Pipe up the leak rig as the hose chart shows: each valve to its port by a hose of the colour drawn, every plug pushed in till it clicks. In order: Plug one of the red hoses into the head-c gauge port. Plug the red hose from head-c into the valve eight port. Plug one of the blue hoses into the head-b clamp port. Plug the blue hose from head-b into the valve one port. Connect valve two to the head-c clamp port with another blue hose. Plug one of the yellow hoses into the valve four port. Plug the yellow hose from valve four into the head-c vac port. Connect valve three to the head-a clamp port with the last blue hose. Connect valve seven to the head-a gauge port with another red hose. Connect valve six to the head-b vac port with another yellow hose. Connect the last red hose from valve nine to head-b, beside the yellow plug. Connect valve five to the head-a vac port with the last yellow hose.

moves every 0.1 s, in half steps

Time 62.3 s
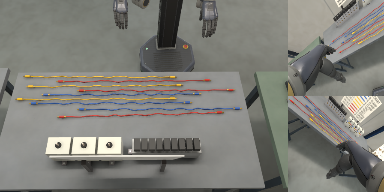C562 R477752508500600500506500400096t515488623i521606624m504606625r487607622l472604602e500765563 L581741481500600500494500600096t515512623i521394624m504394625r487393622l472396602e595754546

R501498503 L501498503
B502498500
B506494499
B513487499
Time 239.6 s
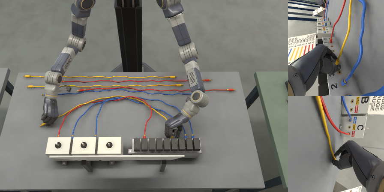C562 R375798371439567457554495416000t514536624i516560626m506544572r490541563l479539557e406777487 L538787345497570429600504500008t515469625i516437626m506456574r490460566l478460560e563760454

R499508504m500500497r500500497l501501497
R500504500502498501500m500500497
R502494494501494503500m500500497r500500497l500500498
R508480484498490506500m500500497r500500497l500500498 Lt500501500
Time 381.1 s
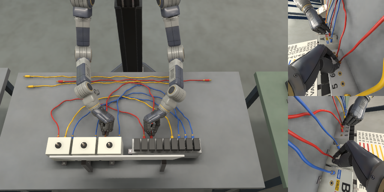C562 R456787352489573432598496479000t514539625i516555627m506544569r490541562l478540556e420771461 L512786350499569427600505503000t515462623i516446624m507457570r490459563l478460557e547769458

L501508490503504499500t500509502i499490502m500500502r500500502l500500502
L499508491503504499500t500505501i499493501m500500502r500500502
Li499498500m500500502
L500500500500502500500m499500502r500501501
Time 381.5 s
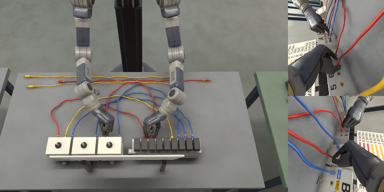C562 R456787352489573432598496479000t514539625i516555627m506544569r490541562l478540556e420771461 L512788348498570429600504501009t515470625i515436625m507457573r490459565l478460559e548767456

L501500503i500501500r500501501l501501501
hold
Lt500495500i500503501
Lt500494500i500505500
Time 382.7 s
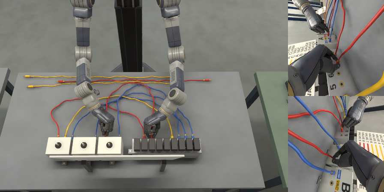C562 R456787352489573432598496479000t514539625i516555627m506544569r490541562l478540556e420771461 L512788348497570429600504500000t515463624i516442625m506456571r490460562l479461556e548767456

L498496487m500500497r500500497l500500498
L500494481m500500497r500500497l500500498
L502494475
L503496473m500500497r500499497l500499498
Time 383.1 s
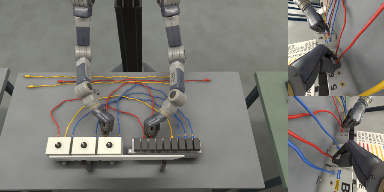C562 R456786352489572432598496479000t514539625i516555627m506544569r490541562l478540556e420771461 L512787346497571429600504500000t518464624i516443625m506456567r490460559l479460554e548765453

Rr500500499 L501496477
Rm500500499l501500499 L501498490m500500497l500499498
L503500499
Rr500500499 L502500501m500499498r500499499l500499499
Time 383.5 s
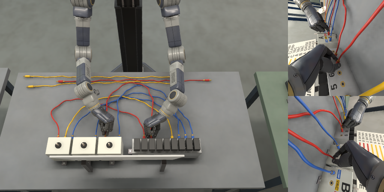C562 R456787352489573432598496479000t514539625i516555627m507544569r490541561l479540555e420771461 L512787346497570429600504500000t518464624i516443625m507456564r490459557l478459552e548765453

Rm500500499
hold
Rm500500501 Lt502470486m500500499r499499499
R499500502r500500501l500500501 L499500502500500500500
hold
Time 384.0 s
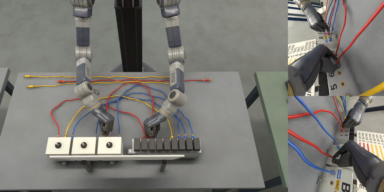C562 R456787352489573432598496479000t514539625i516555627m507544569r490541561l479540555e420771461 L512787346497570429600504500000t517464624i516443625m507455563r490458556l478459551e548765454

hold
hold
R499498502 L499498502
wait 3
Lt502471487i505527487r500499500
Rt501509497i501490497m500500501r500500501l500500501 Lt501485495i502514495
Rt501502498i500497498m500500503r500500502l500500502 Lt500501500i499500500r500501500
Rt501494499i499507500m500500504r500499503l501499503 Lt500502500i500499500r500501500
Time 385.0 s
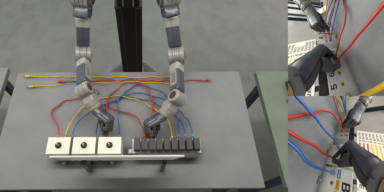C562 R456787352489572432598496479000t514538625i516555626m506544570r490541562l478540557e420771461 L512787346497570429600504500001t517465625i516442626m507455563r490458556l478459551e548766454

Rt501493499i499509499m500500504r500499503 Lt500503500i500498500
Rt501494499i499512499r500500502l500500502 Lt500503500i500497500
Rt500496500i499507498r500500502l500500501
Rt500499500i500502499r500500501 Lt500502500m500500501r500500501l500500501
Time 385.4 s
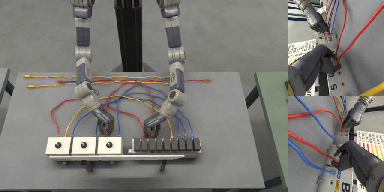C562 R456787352489572432598496479008t515531624i515564625m507544574r490541565l479539559e420771461 L512787346497570429600504500006t517468625i516438626m507455563r490458556l478459551e548766454

Ri500499500 Lt499501500m500501505r500500503
R501492504 L501492503m500501504r500501503l501502505
R500482506 L501484503m500501507r500501507l500501503
R490466518 L504468514498496499500t499500500l501503504
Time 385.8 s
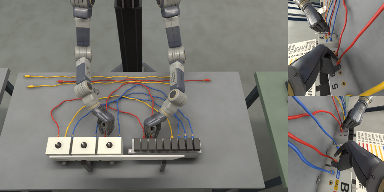C562 R456785352489572432598496479007t515531624i515563625m507544574r490540566l479539560e420771461 L512786346497570429600504500007t516469625i516438626m507457568r490459560l478460555e548765454

R474452534 L506454532498492499500t499500500m500499504l501502503
R452454549500502500500 L513454555500484500500m499499503r500500502l501501503
R429470563500504500500 L522464575500474500500r500500502
R414488568500510500500 L526480580500468500500m500500502
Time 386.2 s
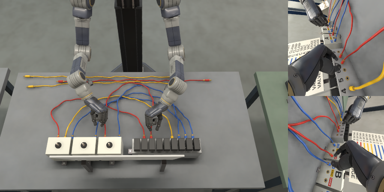C562 R446777362488572432597496478007t515531624i515563625m507544574r490540566l479539560e417774467 L515777356506570429599504512007t515469625i516438626m506456573r490460565l479462558e548771463

R410498567499518502500 L527492578500468500500l500499501
R409502565501526503500 L527500572501466498500m500500501
R411504563501528503500 L528504568501466498500
R411504563499530502500 L527504566498466499500l500500501
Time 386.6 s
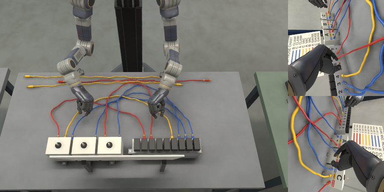C562 R426776376476572435592496462007t515531624i515563625m507544574r490540566l479539560e419779481 L522776372524570432593504536007t515469625i516438626m506456574r490460566l479461559e543779479

R411504565499534502500 L525502565498466499500
R411504565499536502500 L523502565501466498500
R410504563499536502500 L523504563501466498500
R410504563499536502500 L524504561500466500500
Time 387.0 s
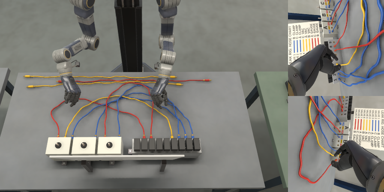C562 R409777389461571441582497443007t515531624i515563625m507544574r490540566l479539560e425781494 L527777385538569439583504556007t515469625i516438626m506456574r490460566l478461560e537781495

R411506563499536502500 L524504561500468500500
R413508564497536501500 L524506561499468497500
R412510561497536501500 L523510563499466497500
R412514561499534502500 L525514565500466500500
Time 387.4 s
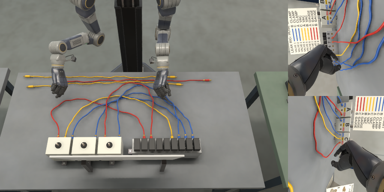C562 R386779404445570454561496421007t515531624i515563625m507544574r490540566l479539560e431781502 L534779400554568451564504577007t515469625i516438626m506456574r490460566l478461560e532781510

R412518561499532502500 L527516566500466500500
R414524562499532502500 L530520569501466498500
R415528560499530502500 L531524571499468497500
R418526555499526502500 L531528571498470499500
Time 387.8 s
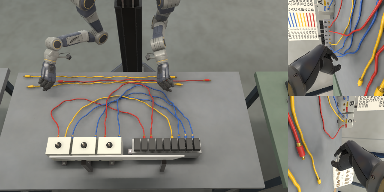C562 R367784418435569468541496409007t515531624i515563625m507544574r490540566l479539560e436781505 L540783415565568466543504590007t515469625i516438626m506456574r490460566l478461560e527775527

R428522552499520502500 L528528566500474500500e465458575
R446516541499514502500 L523522552501484498500
R464510526499510502500 L516514535
R483506513 L510506520
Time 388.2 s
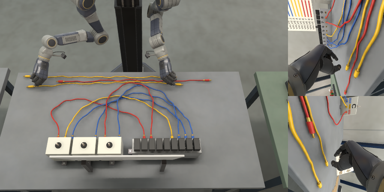C562 R354788427431568475530496405007t515531624i515563625m507544574r490540566l479539560e437781504 L545788427569568474531504595007t515469625i516438626m506456574r490460566l478461560e521767540

R496502505
hold
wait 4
R502498501
hold
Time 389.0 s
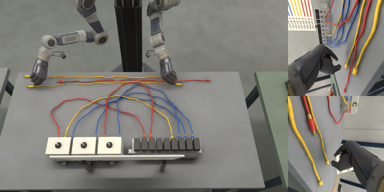C562 R353789427431568476530496405007t515531624i515563625m507544574r490540566l479539560e437781504 L546788428569568474532504595007t515469625i516438626m506456574r490460566l478461560e521766541

hold
R498506499 L499510502
R496516499500498500500 L499520502499502502500
R494526498 L499528502
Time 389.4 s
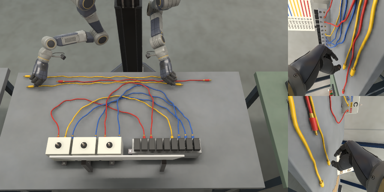C562 R353791427431568475530496405007t515531624i515563625m507544574r490540566l479539560e437781504 L546791428568568473532505595007t515469625i516438626m506456574r490460566l478461560e521766542

R494532498500498500500 L499534502502504501500
R498532499 L501536503
R500528500 L501530503
R501520503 L501520503
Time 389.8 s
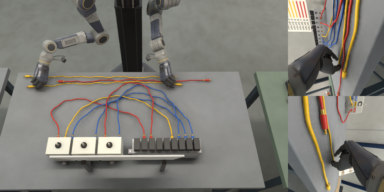C562 R352798426431568475531496405007t514531624i515563625m507544574r490540566l479539560e437781505 L545798428568568473534504594007t514469624i516438626m506456574r490460566l478461560e521765543

R501512503 L500512500
L500510500
R500506500
Rt503499501 Lt503500500i500499500
hold
Rt503503500i500496500 Lt503495500i501504500
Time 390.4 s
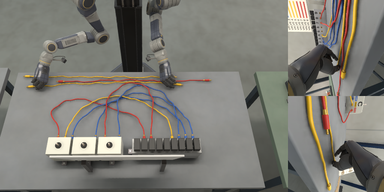C562 R352798426431568474531496405007t513532624i515563625m507544574r490540566l479539560e438780505 L545798428568568472534504594007t513469624i515438625m506456574r490460566l478461560e520765543

Rt502505500 Lt502495500
Ri500495500 L502508501i501505500
R500504500t502505500i501494500 L501506503t502494500i501507500
R500500500t502505500i501493500 L501502503i501507500
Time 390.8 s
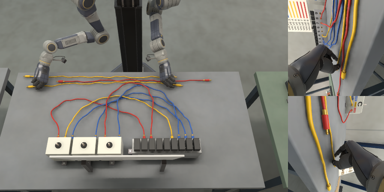C562 R352798426431568474531495405001t513536624i515560626m507544574r490540566l479539560e438781505 L545798428568568472534505594002t514465624i515440627m506456574r490460566l478461560e520765543

R499500502i501492499 Lt501495500i501509499
R499500502t501504500i501491499 L501502503t501495500i502510498
Rt501505500i501492499 Lt501494500i502510498
Rt501506500i501492498 Lt501493499i502509497
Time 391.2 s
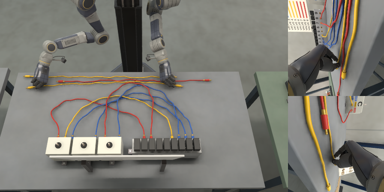C562 R352798426431568474531496405000t514538625i516556627m507544574r490540566l479539560e438781505 L545798428568568473534504594000t514461625i516444627m506456574r490460566l478461560e521765543

R501500503i501495498 Lt501492498i501510497
Rt502514495i503485495m500500499r500500499l500500499 L502502501t502488495i502515495m500500498r500500498l501500498
R499500502t503523490i504476490m500500497r500500497l501500497 Lt502486495i503516495m500500497r500500497
Rt504530486i506469485 Lt502485495i503517495m500500497l501500497
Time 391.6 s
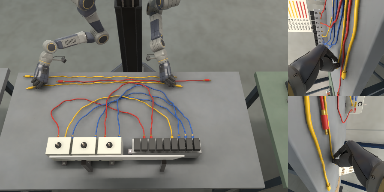C562 R352798426431568475531496405000t515538626i517554626m507544573r490540565l479539558e438781505 L545798428568568473534504594000t514462625i517445626m506456572r490460565l479461558e521765543

Rm500500497r500500497 Lt502483494i503517494m500500497r500500497
Rm500500497r500500497l501500497 Lt501482494i502519493m500500497r500500497l500500498
Rt504528488i506471487m500500497 Lt501481493i502520492m500500497l500499498
Rt503521492i504479491m500500497r500500497 Lt501480493i501521492m500500497r500499498
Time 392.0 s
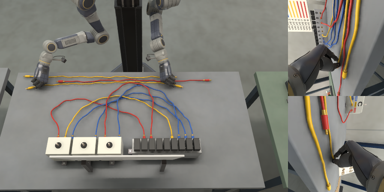C562 R352798426432568475531496405000t514538625i516554626m507544569r490540561l480539555e438781505 L545797428568568473534504594000t516462625i518445627m506456568r490460561l479461556e521765543

Rt502517494i503483493m500500497r500500497l500500498 Lt501479492i502522491r500499498l500499498
Rt503520493i504480492m500500497l500500498 Lt503478492i504524491
Rt503521492i504477491m500500497r500501497l500501498 Lt503477491i505525490m500500499r500499498l500499498
Rt503522491i505475490m500500497 Lt503476490i505526489m500500499
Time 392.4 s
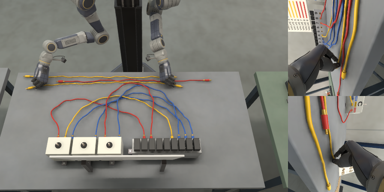C562 R352798426432568475531496405000t514539625i516555627m507544565r491540558l479539553e438781505 L545798428568568473534504594000t514462625i516445626m506456566r490459559l479459554e521765543

Rt503523491l500501499 Lt503474490i505526489m500500498r500499498
Rt503526490i505474489m500501498r499501499l500501499 Lt503473489i505527488l500500499
Rt503520493i504479492 Lt504472488i506529487m500499498
Rt502517494i503483494r499501499l500501499 Li506530486r500499499
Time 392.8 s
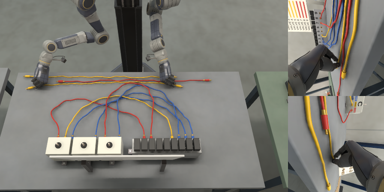C562 R352798426432568475531496405000t514538625i516554626m507545563r490541557l479541551e438781505 L545798428568568473534504594000t514461625i516445627m506456565r490458558l478459552e521765543

Rt502520493i503481493r500502499 Lt504471487l500499499
Rt503522492i504478491l500501500 Li506531486m500500499r499499499
R503500497500496500500t502526490i503475489 L505498497500502500500
R509500492502494501500t501528488i501473487 L508494490500504500500
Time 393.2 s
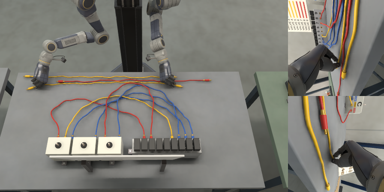C562 R352797426432568474532496405000t515538625i518554626m507545563r490543556l478542551e437781505 L545798428568568473534504594000t514462625i516446626m506455563r490457557l478458551e521765543

R516488476501490503500t503530486i504470485 L513488473498510499500r500500499
R530482460499484504500t503522491i504477490 L518482451499516497500t503478492i504523491
R546482446499484504500t502516495i503483494 L520482433499516497500t503480493i504520492
R559486437499486502500 L518486420499512497500t502483494i503518494
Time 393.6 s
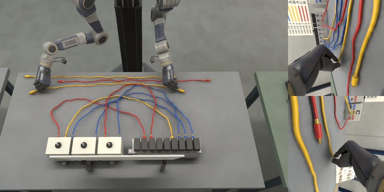C562 R359795418433567467541497409000t515539625i517555627m507545563r490543556l478542551e436781504 L548795418566567466543504590000t514462625i516445626m506455563r490457556l478458551e527772534

R566490434497486501500 L516490415499510497500t502484495i503517494
R570492435498484499500 L511490415498512499500
R571492437498480499500 L508484418496518499500t502482493i503520492
R572490442497472501500 L505476422497526497500t502480492i504523491
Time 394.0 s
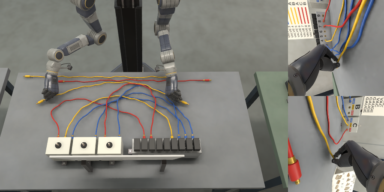C562 R373793402437566459552496415000t515538626i517555627m507545563r490543556l478542551e433781503 L551792398563566459552504586000t514461625i516444627m506455563r490457556l478458551e531780515

R573490446499466502500 L502474425497530497500t503477491i505526489
R572486448499464502500 L499476428497532497500t503475490i504528488
R570484449497464501500 L496478431497534497500t503473488i505531486
R566480453496464501500 L490478435496534499500t504472487i506532485
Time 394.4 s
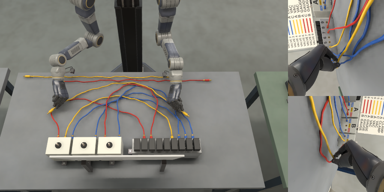C562 R389790390449565444572496431000t515538626i517555627m507545563r490543556l478542551e429781498 L550787381553563444570504571000t514461625i516444627m506455563r490457556l478458551e534781498

R568480455497464501500 L485482442496534499500
R567482457497464501500 L480488451496532499500
R568484460497464501500 L474492458498532499500
R568484461496464501500 L465496465500534500500t503475490i505528488
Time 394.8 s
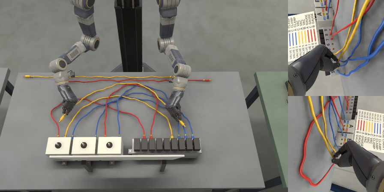C562 R405786379465563431588496453000t515539626i517555627m507545563r490543556l478542551e424781491 L545784369538562431586504552000t515461625i516445627m506455563r490457556l478458551e537780485

R570486462496464501500 L458496473500536500500t502477491i504525490
R571492465498464499500e470490458 L451498482498534499500t502485495i503518494l500500499
R571498465500464500500 L443500487500534500500
R569506464502464501500 L438504490502534501500
